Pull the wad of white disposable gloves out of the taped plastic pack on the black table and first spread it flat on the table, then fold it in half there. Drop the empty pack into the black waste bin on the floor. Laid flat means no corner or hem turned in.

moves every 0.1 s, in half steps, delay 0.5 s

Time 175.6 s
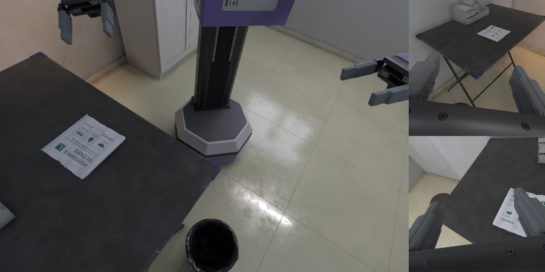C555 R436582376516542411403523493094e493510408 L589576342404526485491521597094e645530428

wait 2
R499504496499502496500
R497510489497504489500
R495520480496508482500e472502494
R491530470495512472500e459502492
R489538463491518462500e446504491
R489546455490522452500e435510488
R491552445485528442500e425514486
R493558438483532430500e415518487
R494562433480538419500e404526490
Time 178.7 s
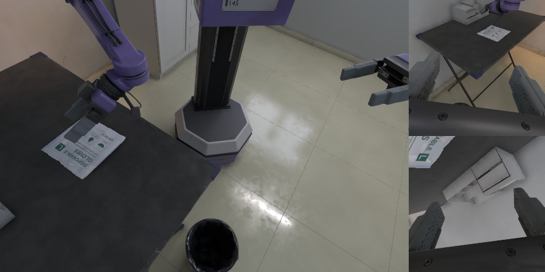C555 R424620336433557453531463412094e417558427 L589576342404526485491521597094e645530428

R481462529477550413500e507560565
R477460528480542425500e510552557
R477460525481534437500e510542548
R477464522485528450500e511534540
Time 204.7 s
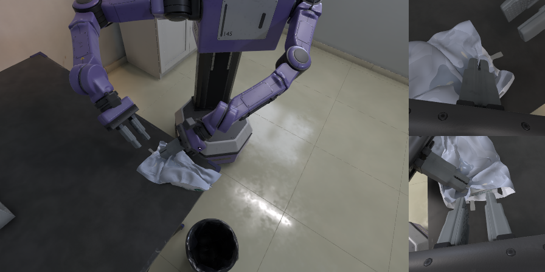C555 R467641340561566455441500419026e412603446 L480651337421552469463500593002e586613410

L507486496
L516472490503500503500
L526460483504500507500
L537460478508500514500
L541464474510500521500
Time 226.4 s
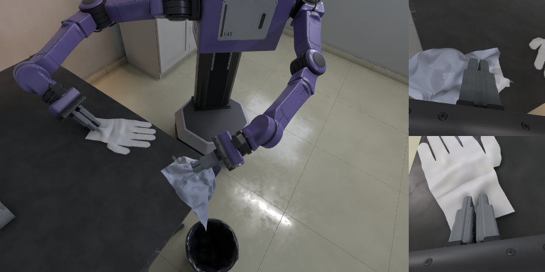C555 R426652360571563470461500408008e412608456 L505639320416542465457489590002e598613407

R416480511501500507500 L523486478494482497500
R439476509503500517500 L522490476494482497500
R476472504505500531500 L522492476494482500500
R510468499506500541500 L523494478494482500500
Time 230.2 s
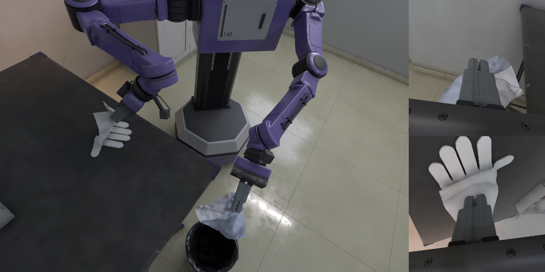C555 R444635358434574489487474404004e419590421 L531642292461531414409500542002e601616408

R517548486500502500500
R519558485
R514560489500502500500
R509552492
R504534496
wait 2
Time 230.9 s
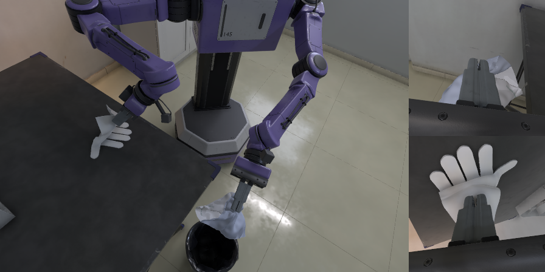C555 R445639356434574489486474404004e420591419 L531642292461531414409500541002e602616408

hold
hold
R501500501500500500526
hold
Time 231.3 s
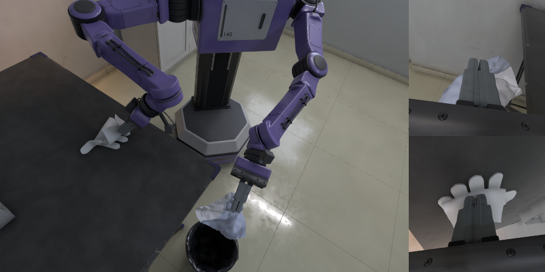C555 R447647355434574490485474405004e422593416 L531642292461531414409500541002e602616408

hold
hold
hold
hold
R504492501
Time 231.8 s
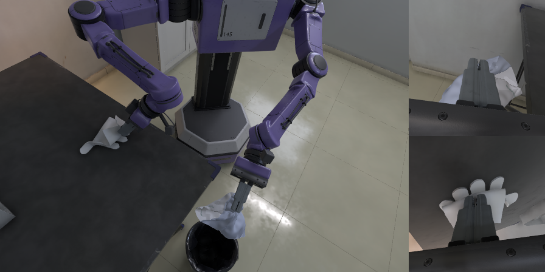C555 R447648355434574490485474405012e422594416 L531642292461531414409500542002e601616408

R515478505
R520458512500500494500
R514440523497500486500
R491428537496500473500
R464424549495500463500
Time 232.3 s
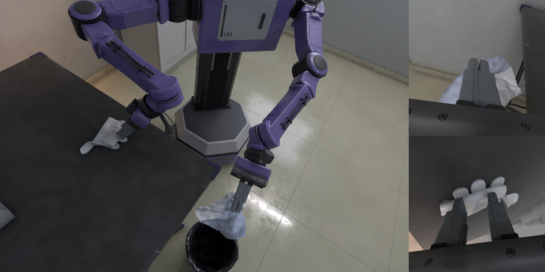C555 R447648355434574490485474405030e422594416 L531642292461531414409500542002e601616408

R444424557494500456500
R435424560494500453500
R440432556492500457500e468516625
R451444544495500466500e481514596 L500500500
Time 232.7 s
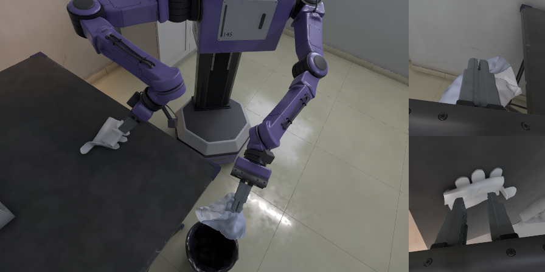C555 R450641357437577489484474405030e422592417 L532642292461531414409500542002e601616408

R468462531496500476500e492508564
R483480517
hold
hold
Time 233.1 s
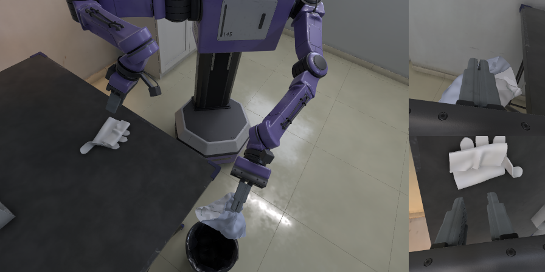C555 R441629366458590486478475406030e413592436 L531642292460531414409500542002e601616408

hold
R501508496497504491500
R503514494492506480500
R502522493489508469500
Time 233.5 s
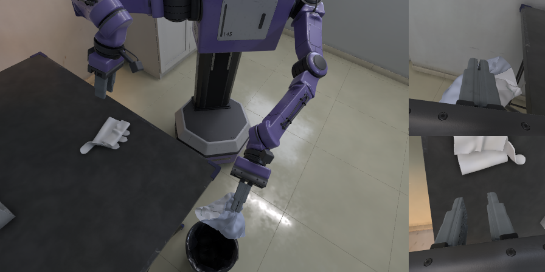C555 R436622371471594484475476406030e411594449 L531642292461531414409500541002e601616408

R502526493485510462500
R502528490485510459500
R503528489484510457500
R504528487485510456500
R504526490484510454500
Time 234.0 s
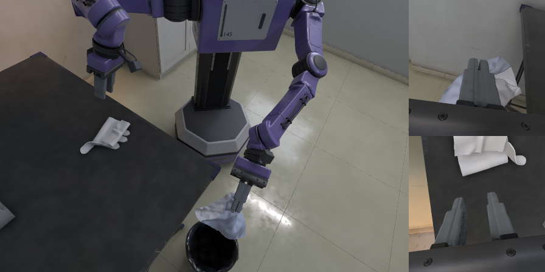C555 R436623371473595483474476407030e411595451 L531642292461531414409500542002e601616408

R503524489482510456500
R502524490482510456500
R502524490484512457500
R502524490484512457500
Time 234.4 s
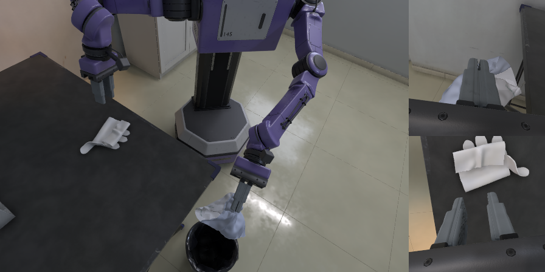C555 R436628369495597476462476411030e411600458 L531642292461531414409500542002e601616408

R503522489484510457500
R502522490484510457500
R502522490484510457500
R500522489484510457500
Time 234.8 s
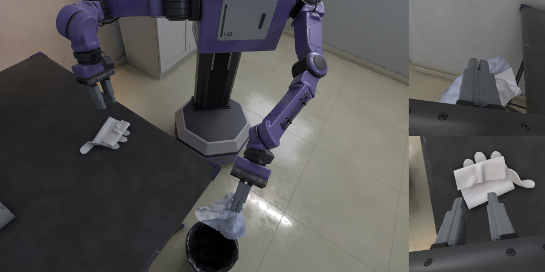C555 R437632367518593466451479415030e413608464 L531642292461531414409500542002e601616408

R500520489484510457500
R499520490485510459500
R499518490487510460500
R499514493488508467500
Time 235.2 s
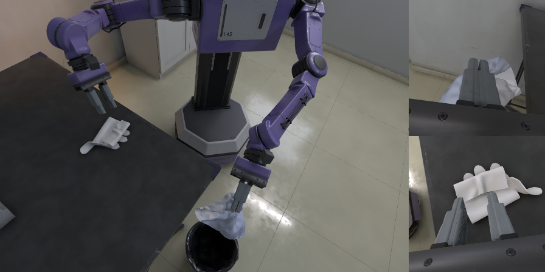C555 R437636366537582457441485421030e416617469 L531642292461531414409500542002e601616408

R499508493492506477500
R500504497
hold
hold
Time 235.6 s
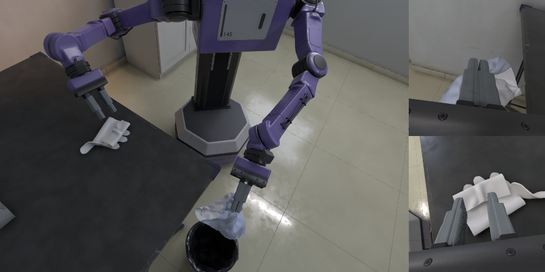C555 R437640364553566447434493425030e421626472 L531642292461531414409500542002e601616408

hold
R501508496497490497500
R503516492494478494500
R505524485490466490500
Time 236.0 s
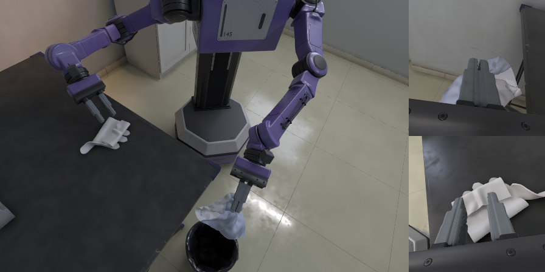C555 R436642363560555442430500428030e425632473 L531642292461531414409500542002e601616408

R505530482492460489500
R506534483492466489500
R510536485494474491500
R521526485496486496500
R531512484
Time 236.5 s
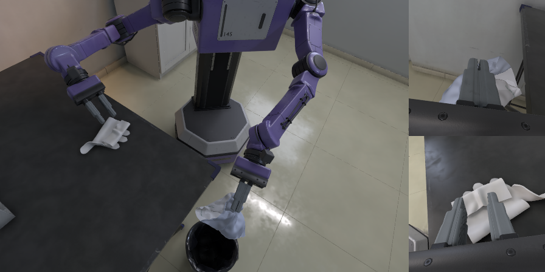C555 R437642362562554443432500427030e424631472 L531642292461531414409500542002e601616408

R537494484
R536482485
R538476485
R541478482501500501500
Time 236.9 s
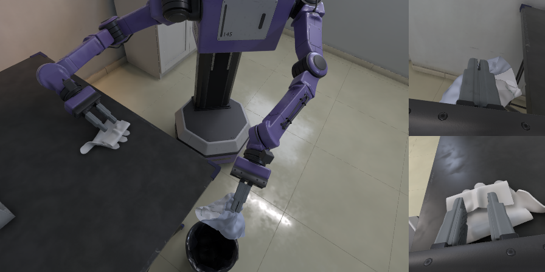C555 R438648359577546456450500413030e421629463 L531642292461531414409500541002e601616408

R548486481504498507500
R551494478507496513500
R543492484512494524500
R527484491515492533500
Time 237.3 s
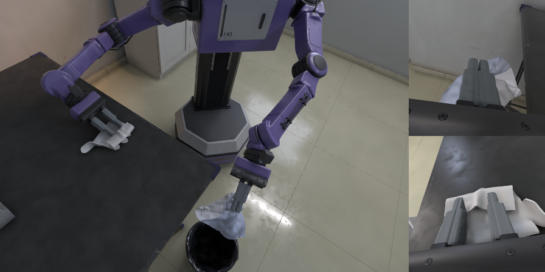C555 R443649356579545458453500412030e421629461 L531642292461531414409500542002e601616408

R510478499518492536500
R500474503515492533500
R497482503510494521500
R497490500505496511500
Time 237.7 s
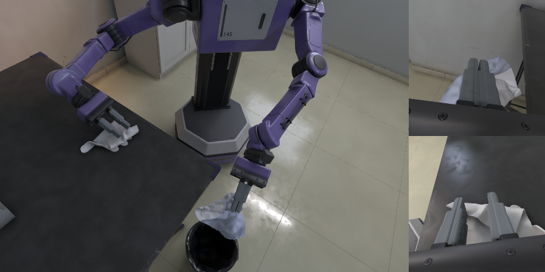C555 R451646353577549459453500411030e420629458 L531642292461531414409500541002e601616408

R499498501
hold
hold
hold
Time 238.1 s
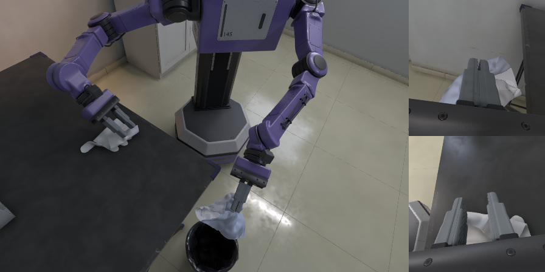C555 R454643352568565468458500409030e416620453 L531642292461531414409500541002e601616408

R483504503497506497500
R465508504496514493500
R438516507493524490500
R423520510493530487500
